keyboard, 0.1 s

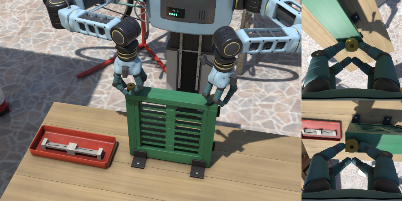R -82 884 970, 0 100 0, 99 0 -15, 27, tips 18 -21 131, 19 22 132, -19 7 127, -19 -9 128. L 201 884 916, 0 100 0, 75 0 66, 26, tips 19 21 131, 19 -21 131, -19 -7 127, -19 7 127. Base. Camera 1987, -1 69 72, 100 2 0

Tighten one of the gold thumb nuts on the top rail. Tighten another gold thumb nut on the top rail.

R> d3 q9 z9 thumb 0 -2 0 index 0 1 0 middle 0 6 1 ring 0 -5 1 L> d2 w2 q9 z9 thumb 0 2 0 index 0 -2 0 middle 0 -5 1 ring 0 5 1
